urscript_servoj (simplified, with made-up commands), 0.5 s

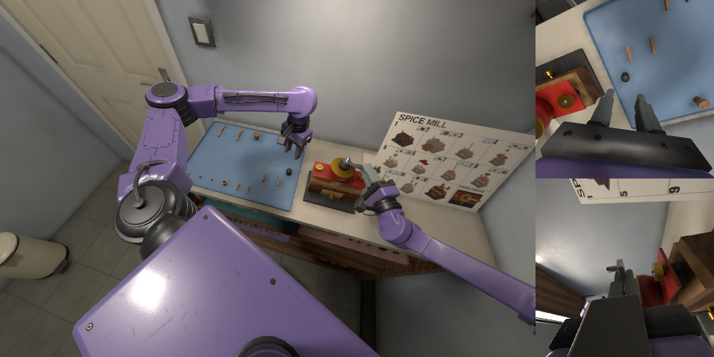R joints 90 36 56 105 132 -46 -110, 572 14 179, 67 74 0, 0 0 -100, 7. L joints 93 58 84 105 -57 -103 72, 499 253 149, 0 -1 -100, 12 99 -1, 38. Torso joints 810. Base. Head 40 58. Camera 102 45 662, 41 34 -85, 64 -77 0
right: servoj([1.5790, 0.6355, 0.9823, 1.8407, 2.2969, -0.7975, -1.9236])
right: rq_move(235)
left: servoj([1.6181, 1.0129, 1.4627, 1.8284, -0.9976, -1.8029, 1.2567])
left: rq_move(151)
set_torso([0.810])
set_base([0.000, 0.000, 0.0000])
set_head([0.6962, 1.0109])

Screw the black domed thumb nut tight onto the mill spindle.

right: servoj([1.5824, 0.6344, 0.9796, 1.8413, 2.2982, -0.7987, -1.9225])
right: rq_move(255)
left: servoj([1.4669, 0.9879, 1.4317, 1.7870, -1.1905, -1.6232, 1.1783])
set_base([0.000, 0.000, -0.0002])
